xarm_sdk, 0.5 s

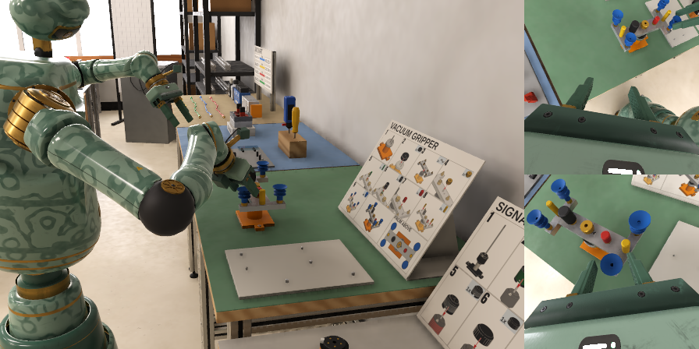R 501 -127 135, 55 39 -74, 57 -82 -1, 54. L 425 258 238, 44 -46 -77, -72 -70 1, 64. Base. Camera 151 -1218 555, 32 89 -32, 94 -34 0
right.set_servo_cartesian([501.1, -127.1, 134.8, -179.0, -42.4, 34.1])
right.set_gripper_position(419)
left.set_servo_cartesian([424.5, 257.8, 237.6, 179.4, -39.4, -45.5])
left.set_gripper_position(493)
base.move(0.0, 0.0, 0.0)

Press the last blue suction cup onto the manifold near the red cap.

right.set_servo_cartesian([487.0, -147.8, 168.8, -179.0, -42.4, 35.5])
left.set_servo_cartesian([424.5, 257.8, 237.7, 179.4, -39.4, -45.5])
base.move(-0.1, -0.1, 0.0)
